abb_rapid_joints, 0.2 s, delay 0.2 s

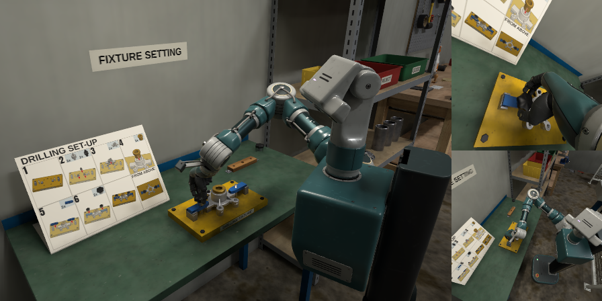R joints 113 32 -111 120 70 -90 119, 494 -66 97, -1 1 -100, 85 -52 -2, 41, tips 13 18 124, 24 74 125, 6 75 125, -10 43 56, -22 42 51. Torso joints 622. Base. Camera -58 656 678, 48 -77 -42, -85 -53 0
MoveAbsJ [113.0,31.5,-111.3,119.9,70.5,-89.9,119.2], vmax, fine, tool0;
g_MoveTo 41.4;
Set_thumb [13.3,18.1,124.1];
Set_index [23.5,74.2,125.0];
Set_middle [5.5,74.7,125.3];
Set_ring [-10.4,43.1,55.6];
Set_little [-22.0,41.8,50.8];
Set_torso [621.6];
Set_base [0.0,0.0,0.0];

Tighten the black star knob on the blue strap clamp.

MoveAbsJ [112.1,48.9,-111.3,124.6,66.3,-58.4,64.7], vmax, fine, tool0;
g_MoveTo 54.9;
Set_thumb [14.3,12.0,124.1];
Set_index [23.5,81.4,125.0];
Set_middle [5.5,81.8,125.3];
Set_ring [-9.8,40.3,62.2];
Set_little [-21.1,39.2,56.1];
